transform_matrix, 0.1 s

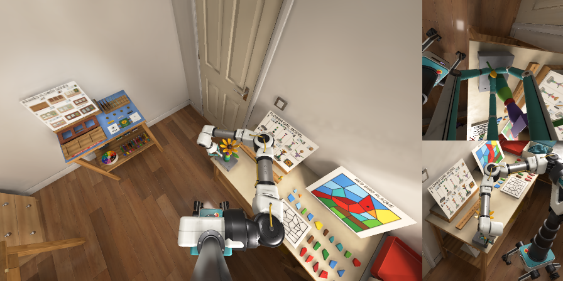R 518 -53 106, 9 -36 -93, 33 -87 37, 13, tips 0 -11 198, 10 8 199, -12 8 199. Base. Camera 53 -3 1154, 49 1 -87, 2 -100 0
matrix: 0.941 0.327 0.087 0.518 0.336 -0.870 -0.361 -0.053 -0.043 0.369 -0.928 0.106; gripper: 0.013; thumb: 0.000 -0.011 0.198; index: 0.010 0.008 0.199; middle: -0.012 0.008 0.199
base: 0.000 0.000 0.000

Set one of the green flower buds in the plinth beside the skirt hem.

matrix: 0.941 0.329 0.086 0.518 0.337 -0.870 -0.360 -0.052 -0.043 0.368 -0.929 0.104; gripper: 0.000; thumb: 0.000 -0.007 0.197; index: 0.002 0.004 0.196; middle: -0.003 0.004 0.196
